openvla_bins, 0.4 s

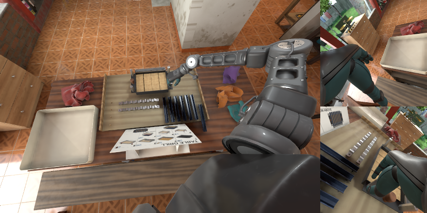R 88 -152 811, 0 37 93, -99 12 -4, 11, tips 16 29 124, 15 66 125, 7 43 73, -10 40 66. L -507 362 216, 0 37 93, 77 60 -24, 96, tips 15 12 123, 21 -106 124, 4 -106 125, -13 -107 122. Base. Head -50 68. Camera 1659, 0 -37 -93

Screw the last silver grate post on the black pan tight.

123 108 136 127 127 129 31 127 127 128 128 128 128 127 129 129 128 128 128 128 128 128 128 128 128 255 128 128 128 128 128 128 128 128 128 128 128 128 128 128 128 128 128
